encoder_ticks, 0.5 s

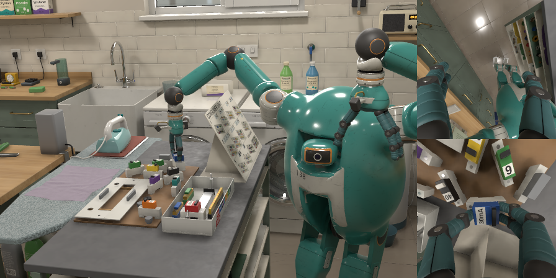R joints 73 136 -90 115 111 -66 111, 198 -584 981, 1 1 -100, -51 -86 -1, 38, tips 0 -28 145, 12 27 146, -12 27 146. L joints 120 81 -72 92 -62 115 -46, 405 305 1251, 0 0 -100, 0 -100 0, 126, tips 0 75 145, 12 -74 147, -12 -74 147. Torso joints 480. Base. Camera 1467 837 1647, -68 -67 -30, -69 72 -5
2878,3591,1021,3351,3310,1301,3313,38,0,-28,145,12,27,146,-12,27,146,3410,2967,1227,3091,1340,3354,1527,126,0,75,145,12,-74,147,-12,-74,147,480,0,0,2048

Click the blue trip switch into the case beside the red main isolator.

2947,3548,1149,3329,3330,1133,2912,23,0,-5,137,12,8,141,-12,8,141,3408,2966,1226,3091,1339,3353,1526,126,0,75,145,12,-74,147,-12,-74,147,480,0,0,2048
